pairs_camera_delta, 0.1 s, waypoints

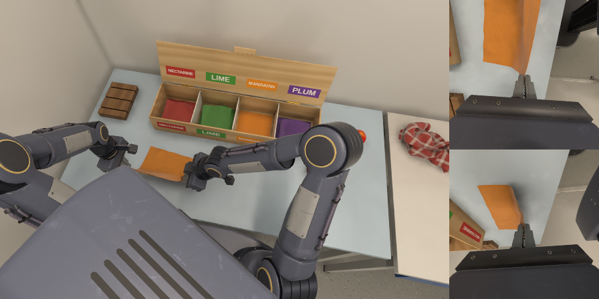R -127 96 919, -51 28 81, -19 89 -42, 2. L -339 59 935, 11 45 89, -20 89 -42, 2. Base. Camera 1003, 0 -43 -90

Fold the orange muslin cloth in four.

R: position x=-4 y=+24 z=+9 rotation rx=+0.0 ry=+0.1 rz=+0.0 grip=-2 | L: position x=-4 y=+24 z=+10 rotation rx=-0.1 ry=+0.2 rz=+0.0 grip=-2 | base forward=+0 left=+0 turn_left=+0.0
